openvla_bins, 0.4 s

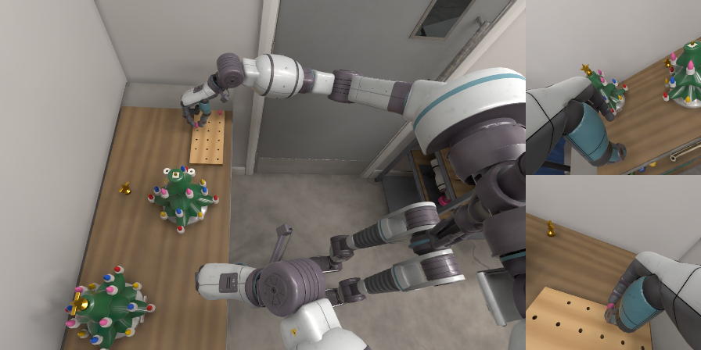R -249 -197 1107, -12 63 77, -99 -13 -5, 0, tips 21 42 153, 24 71 154, 9 54 84. L -92 243 678, -11 39 91, 99 2 11, 30, tips 22 -23 153, 22 -93 155, 9 -54 93. Base. Camera 995, 10 -45 -88

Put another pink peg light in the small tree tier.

125 146 67 131 116 105 0 128 128 128 128 128 128 128 129 125 128 128 128 128 128 128 65 128 128 128 128 128 128 128 128 128 128 128 128
